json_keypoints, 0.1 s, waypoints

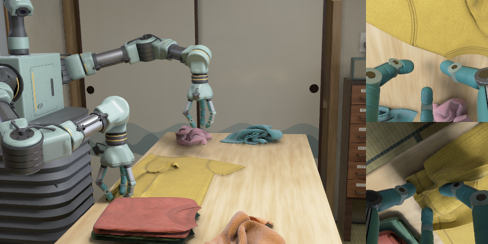R 431 -227 840, 0 0 -100, 85 52 -1, 37, tips 0 -26 146, 24 13 147, -23 13 147. L 606 201 960, 1 0 -100, -87 -50 -1, 42, tips 0 29 146, 25 -14 146, -25 -15 146. Base. Camera 850 -1367 1290, -19 96 -20, 98 19 -3
{"right": {"points": [431.5, -226.3, 960.3, 406.7, -241.7, 840.5, 455.4, -211.8, 840.2], "thumb": [0.0, -26.1, 146.4], "index": [23.8, 13.3, 146.8], "middle": [-22.8, 13.3, 146.6]}, "left": {"points": [604.8, 200.5, 1079.6, 578.6, 185.6, 959.3, 632.7, 216.5, 959.8], "thumb": [0.0, 29.0, 146.0], "index": [25.4, -14.3, 146.3], "middle": [-25.4, -14.8, 146.3]}, "base": [0.0, 0.0, 0.000]}

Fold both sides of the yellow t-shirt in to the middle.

{"right": {"points": [432.7, -226.3, 965.5, 407.6, -241.9, 845.6, 456.7, -211.8, 845.3], "thumb": [0.0, -26.7, 147.1], "index": [22.7, 13.5, 147.0], "middle": [-22.2, 13.2, 146.7]}, "left": {"points": [604.2, 200.6, 1079.3, 577.5, 185.5, 959.0, 632.6, 216.9, 959.6], "thumb": [0.0, 28.8, 145.9], "index": [26.6, -15.0, 146.1], "middle": [-25.5, -14.8, 146.2]}, "base": [0.2, -0.6, 0.000]}
